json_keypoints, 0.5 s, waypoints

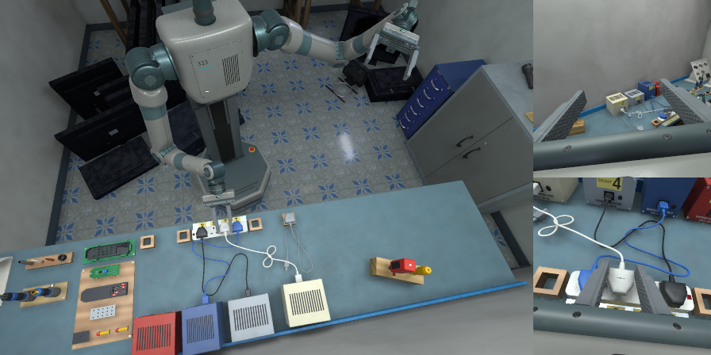R 571 -220 76, 76 -23 -61, -29 -96 0, 45. L 437 488 549, 63 -77 -7, -76 -64 11, 128. Base. Camera 860 -199 1150, -36 21 -91, 45 89 3
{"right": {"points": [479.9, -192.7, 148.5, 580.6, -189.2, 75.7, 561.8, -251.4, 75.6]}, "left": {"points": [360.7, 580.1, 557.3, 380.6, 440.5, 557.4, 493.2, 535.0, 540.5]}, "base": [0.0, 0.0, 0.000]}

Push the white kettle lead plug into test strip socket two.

{"right": {"points": [479.9, -192.0, 140.9, 579.2, -193.4, 68.1, 563.2, -246.1, 68.1]}, "left": {"points": [360.6, 580.2, 557.2, 380.4, 440.6, 557.2, 493.1, 535.1, 540.6]}, "base": [0.1, 0.0, 0.000]}
